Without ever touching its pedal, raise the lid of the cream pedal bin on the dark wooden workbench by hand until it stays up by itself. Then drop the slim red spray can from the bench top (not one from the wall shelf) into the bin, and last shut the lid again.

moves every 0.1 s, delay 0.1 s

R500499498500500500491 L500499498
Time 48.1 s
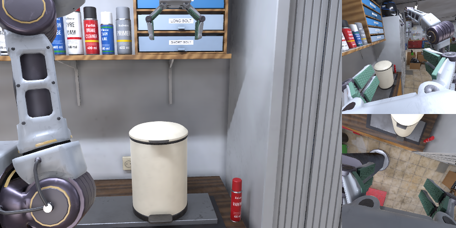C512 R504490437501600500600499504112e430482387 L355495432597509522523478405112e269585428

R500505501501501502500
R500514504503504504477
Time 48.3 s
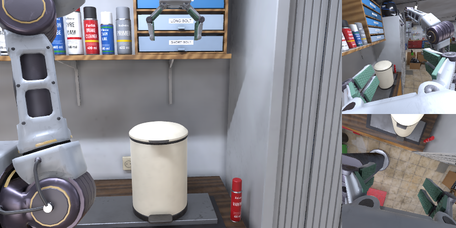C512 R504490437500600500600500504104e430482387 L355495431597509522523478405112e269585428

R499527510506507507500
R499537514508510509473e495502502
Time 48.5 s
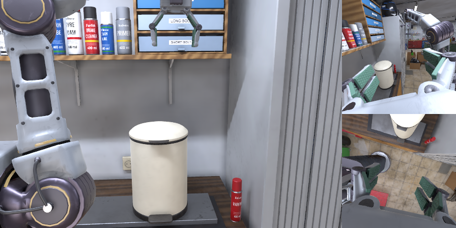C512 R504494438497600503600503500089e430482388 L355495431597509522523478405112e269585428

R499544516509511511500e496501502
R499546517509511512472e498501503
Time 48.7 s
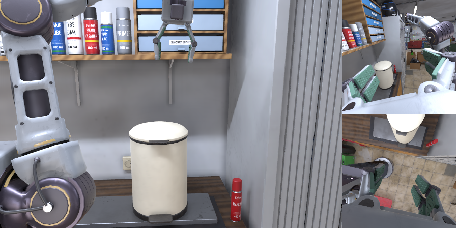C512 R503503442490599510599511493071e428482388 L355495432597509522523478405112e269585428

R498546517509511513500e500501505 L501498498
R498547518509512513472e502502506
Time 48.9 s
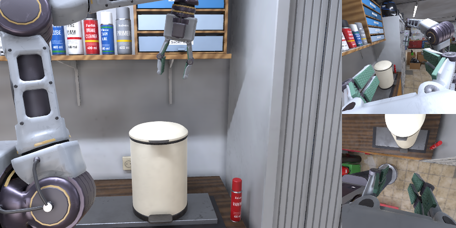C512 R503513446482597517597520486053e428482388 L355495431597509522523478405112e269585428

R498546518509512514500e505501507
R498547518508511514475e509501508
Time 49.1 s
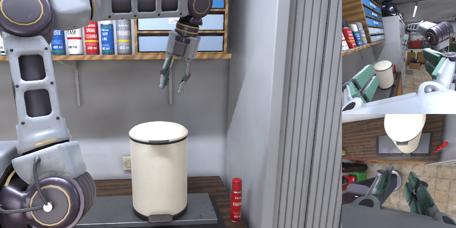C512 R503523450475593525593530480034e428483389 L355495431597509522523478405112e269585428

R499547517507511514500e512500510
R499547517507511515483e511505520
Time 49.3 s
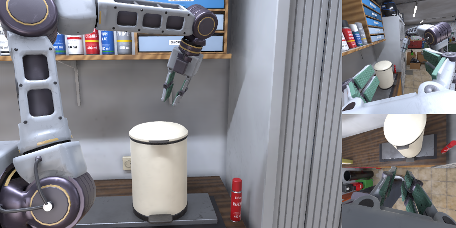C512 R502533454468589533587541475018e430483390 L355495431597509522523478405112e269585428

R498546517507510516500e512507526
R498546518507509515492e518507524
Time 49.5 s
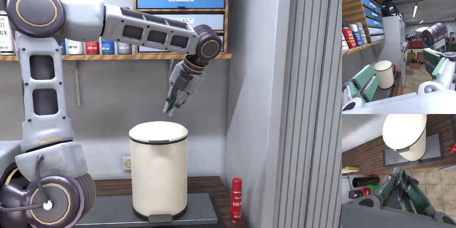C512 R502543458461583540580552470005e432483393 L355495431597509522523478405112e269585428

R498546519506509516500e523506521
R499546518505509517500e524511529
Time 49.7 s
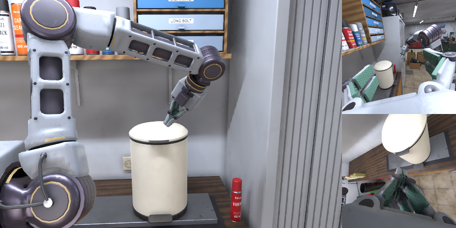C512 R502553463455576546572562468000e435485398 L355495432597509522523478405112e269585428

R499546517505509517500e527513530
R499545517505508517500
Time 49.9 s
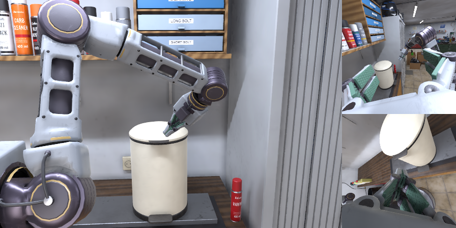C512 R502561466450570550564569466000e441487403 L355495431597509522523478405112e269585428

R498544517505507517500
R498542517505507516500
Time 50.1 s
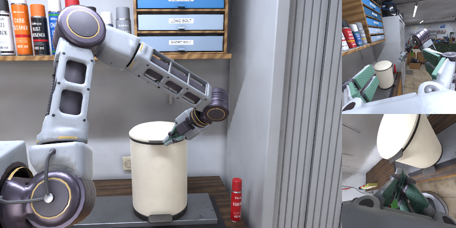C512 R501571469445562556553578466000e447489409 L355495432597509522523478405112e269585428

R498536514504506514500
R499526509503505510500
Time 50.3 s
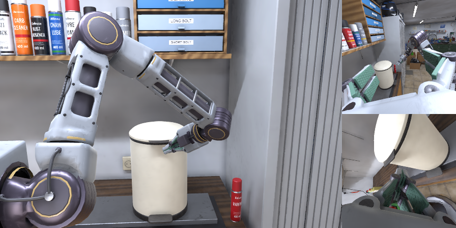C512 R501582474440551562539586466000e456492412 L356495432597509522523478405112e269585428

R499513505502503505500
R498504501501501502500
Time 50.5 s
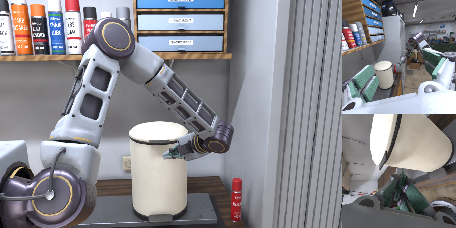C512 R502588476439546564532589467000e462494415 L356495432597509522523478405112e269585428

hold
hold
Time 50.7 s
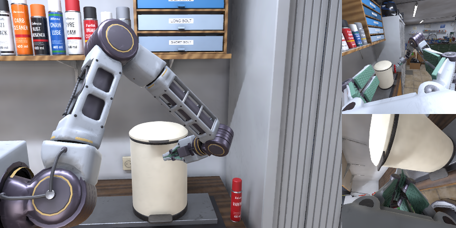C512 R501588476439545565531589467000e464495415 L356495432597509522523478405112e269585428

hold
hold
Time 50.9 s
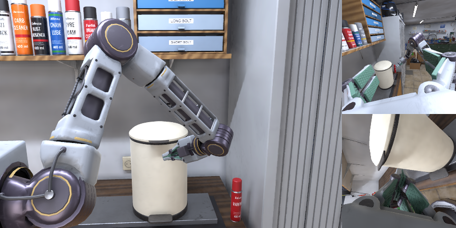C512 R501588476439545565531589467000e464495415 L355495431597509522523478405112e269584428

L500499499
R500497498
hold
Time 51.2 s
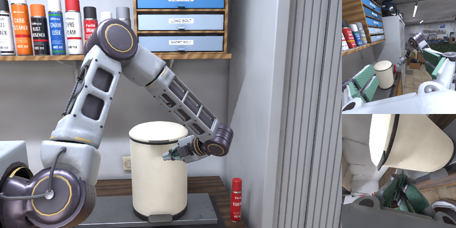C512 R501588476439545565531589467000e463495415 L356495432597509522523478405112e269585428

hold
hold
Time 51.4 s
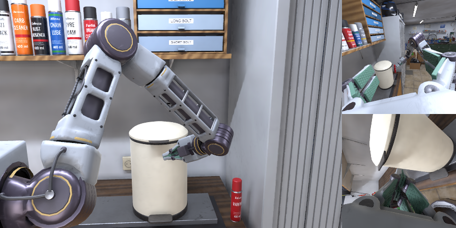C512 R501588476439545565531589467000e463495415 L356495432597509522523478405112e269585428

R493499505
R487500513e494500502
R483501518
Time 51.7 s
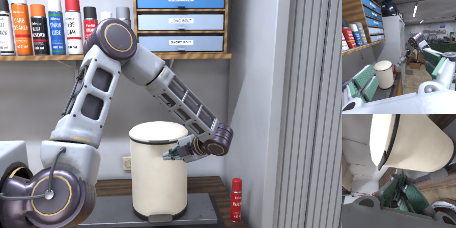C512 R500588477439545565531589467000e463495415 L356495431597509522523478405112e269585428

R483500518
R485492515500501500500
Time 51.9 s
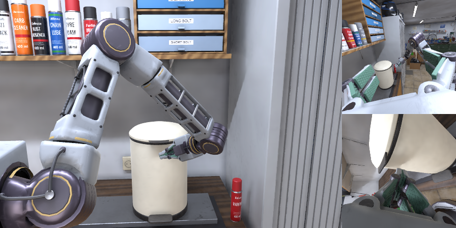C512 R497588481439545565531589467000e461495416 L356495431597509522523478405112e269585428

R489483510
R494474506
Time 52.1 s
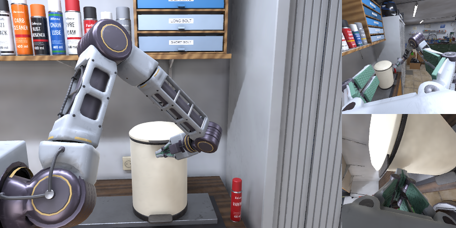C512 R494588485439545565531589467000e459495416 L356495432597509522523478405112e269585428

R498468504501501500500e481496497
R499460508502503501500e476498499
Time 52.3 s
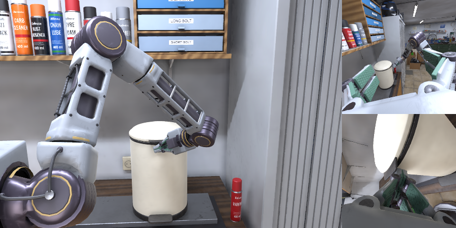C512 R493584486439545565531589467000e456493414 L356495432597509522523478405112e269585428

R499455514502504502500e478496496
R499453521503505503500
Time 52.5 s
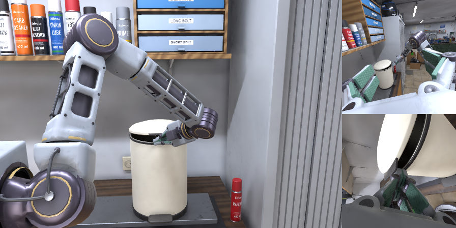C512 R492575488440544567530590467000e451492414 L356495431597509522523478405112e269585428

R499456527504506503500e484500499
R499460532505506503500e482506507
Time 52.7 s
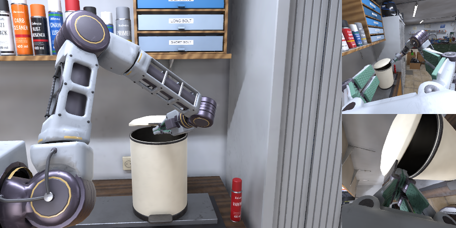C512 R492568491441543569528590467000e447491412 L355495431597509522523478405112e269585428

R498465536505507503500e487506508
R497469540505508504500
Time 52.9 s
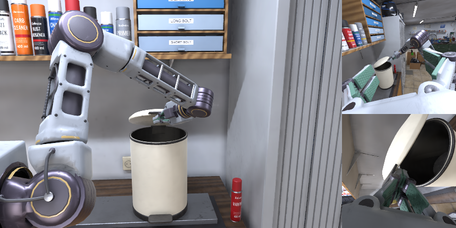C512 R492559497444540572524592469000e443492413 L355495431597509522523478405112e269585428

R497473542505508504500
R497477543506508504500
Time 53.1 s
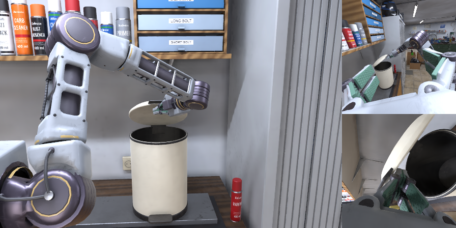C512 R492552505446536576521593471000e442492413 L355495432597509522523478405112e269585428

R496481545506509503500
R495485547507510503500
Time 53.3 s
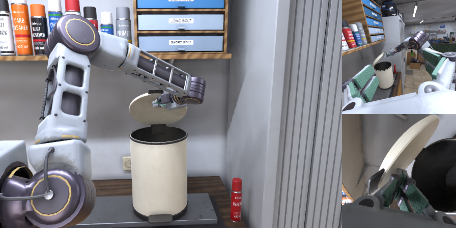C512 R491546517450530581516595474000e441493415 L355495431597509522523478405112e269585428

R494487548507510503500
R494490547507510503500
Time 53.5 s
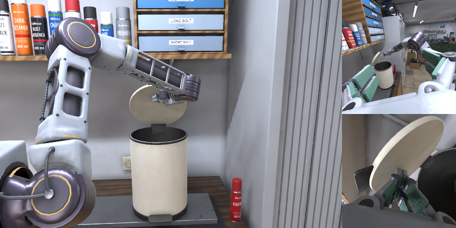C512 R490543527455526586512597477000e441495417 L355495431597509522523478405112e269585428

R494491544507509503500
R495494535506508502500
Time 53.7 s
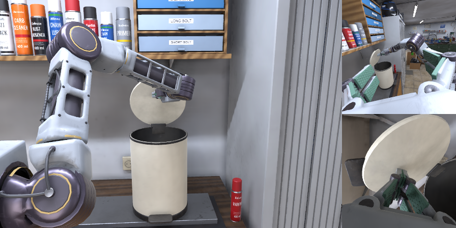C512 R489541537460521590508598481000e440497420 L355495432597509522523478405112e269585428

R497496524504506502500
R499498511
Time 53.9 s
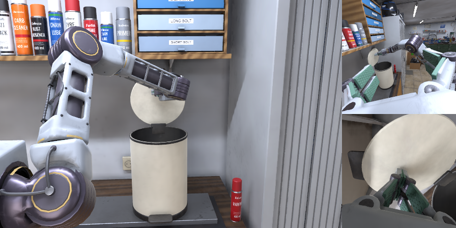C512 R488540544464517592506599484000e440499422 L355495432597509522523478405112e269585428

hold
hold
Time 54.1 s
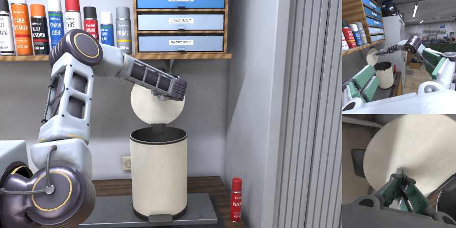C512 R487539549467514593504599486000e440500423 L355495432597509522523478405112e269584428

hold
hold
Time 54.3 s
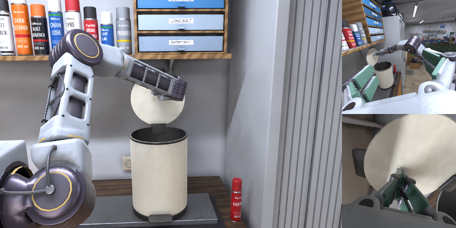C512 R487539549467514593504599486000e440500423 L355495431597509522523478405112e269584428

hold
R509504494499501496510
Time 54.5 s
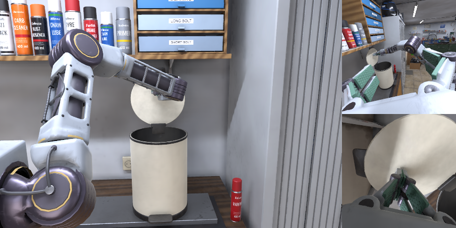C512 R487539549467514593504599487000e440500423 L355495431597509522523478405112e269584428

R519509487497501492509
R530516480494502489500
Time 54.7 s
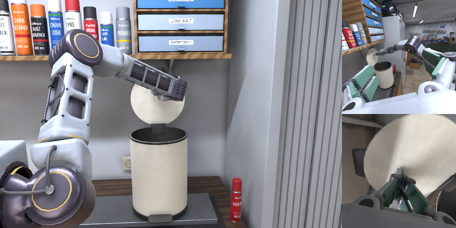C512 R488540548468515594506599486000e440500423 L355495432597509522523478405112e269584428

R538520475493502486508
R542523472492502484500
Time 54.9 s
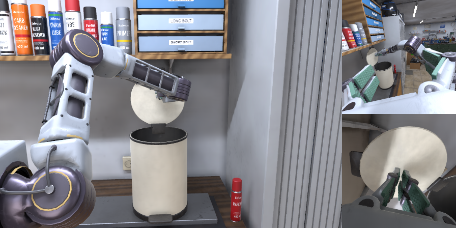C512 R494543545471521593513597482008e440500424 L355495432597509522523478405112e269584428

R543524472491502483509
R544524472490501483500
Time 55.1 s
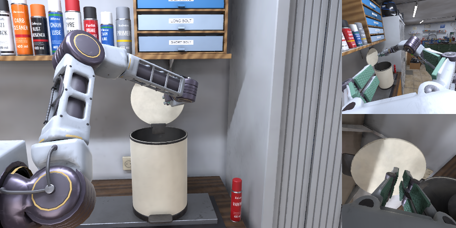C512 R502548539475530592524594476014e441501424 L355495431597509522523478405112e269584428

R544524472490501483506
R543524472490500484500
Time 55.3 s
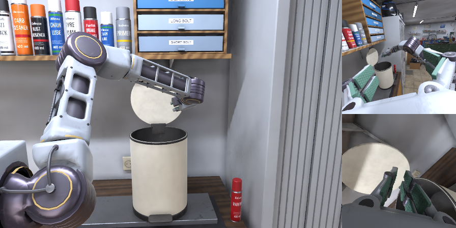C512 R512554533480539590535588469019e443502426 L355495431597509522523478405112e269584428

R542525473490500484507
R541528475489499484500
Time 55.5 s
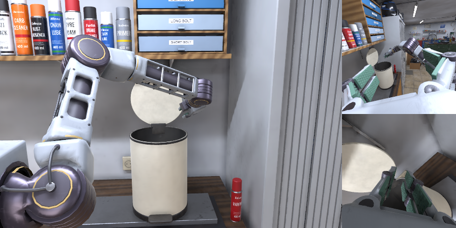C512 R521559528485548587545581463025e445504428 L355495432597509522523478405112e269585428

R539531477489498485508
R536535481488498485500
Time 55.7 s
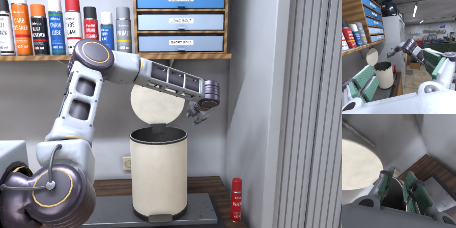C512 R529565522491556582554572457032e447507430 L355495431597509522523478405112e269585428

R534539485488497485509
R531543489488496486500
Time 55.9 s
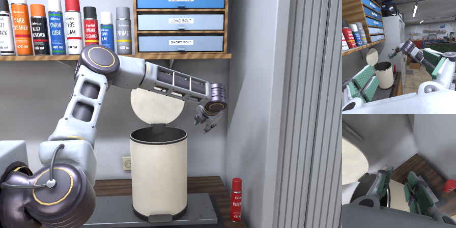C512 R537573518495563577562562453039e450510433 L356495431597509522523478405112e269585428

R530546491487496487510
R528546492487497487500
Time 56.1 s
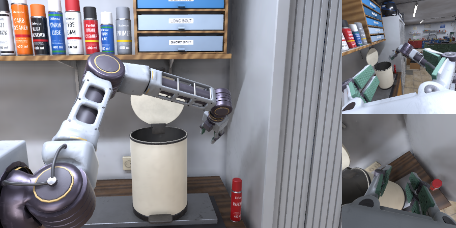C512 R544582516500570571570551450048e454516437 L356495432597509522523478405112e269584428

R528546492487497486510
R529546492487496486500
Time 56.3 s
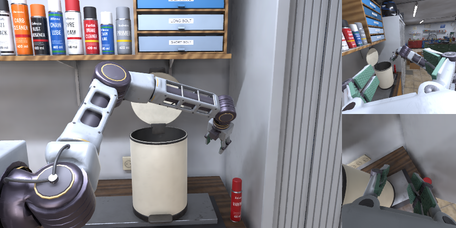C512 R550592515505577564575539447057e456522441 L356495432597509522523478405112e269584428

R528546492487496487509
R527545492488496487500
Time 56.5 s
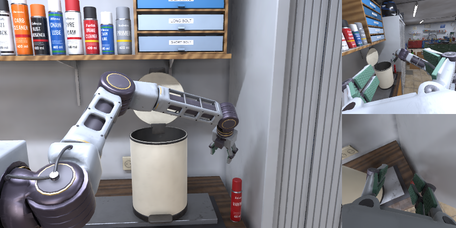C512 R557602513511582556580526446065e459529444 L356495432597509522523478405112e269584428

R525541492489497488504
R519531493492498490500
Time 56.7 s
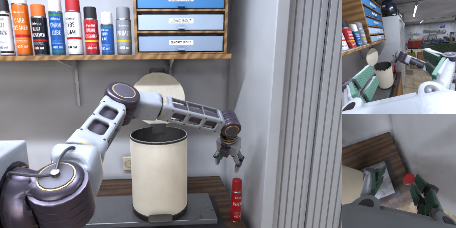C512 R562612512516586549584514447073e462537446 L356495432597509522523478405112e269584428

R512520496495498493500
R505509497497499496500
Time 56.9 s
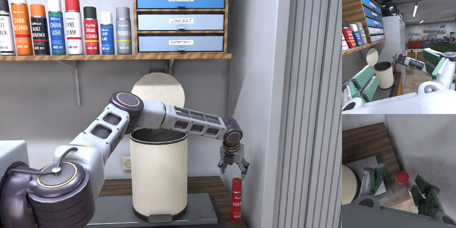C512 R567620510522588543585504448076e464543448 L356495432597509522523478405112e269584428

hold
hold
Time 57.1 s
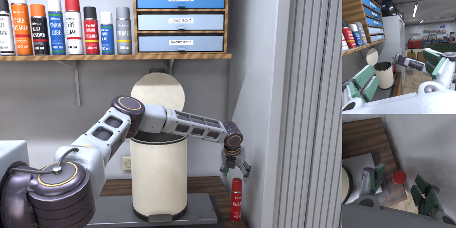C512 R569622510524588541586501449076e464546448 L356495432597509522523478405112e269584428

R499498499
hold
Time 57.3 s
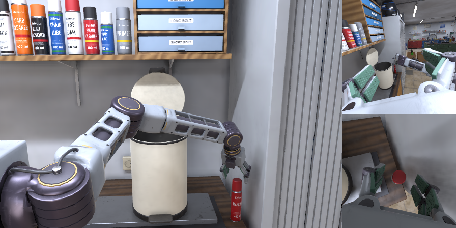C512 R569623510524588541586500449076e464546448 L356495431597509522523478405112e269584428

R500503499
R500512498
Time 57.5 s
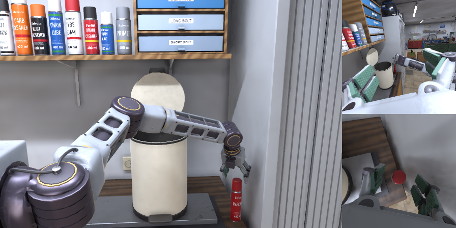C512 R569623510524588541586500449076e464546448 L356495431597509522523478405112e269584428

R501520498500500500494
R501525500
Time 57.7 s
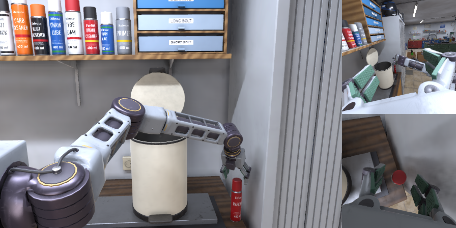C512 R569625510524588541586500449076e465547449 L356495432597509522523478405112e269584428

R502527502501500500488
R502527504
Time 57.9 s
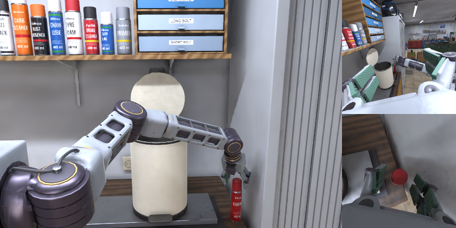C512 R570631510524588540586500449070e466550449 L356495432597509522523478405112e269584428

R503523503500500500493
R501519503
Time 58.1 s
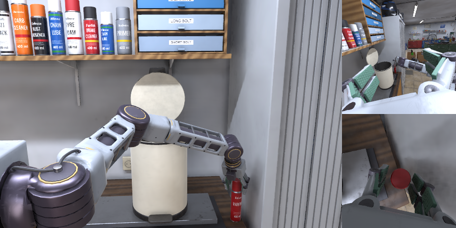C512 R570637511524588541586500449062e468554449 L356495432597509522523478405112e269584428

R501512501
R500504500
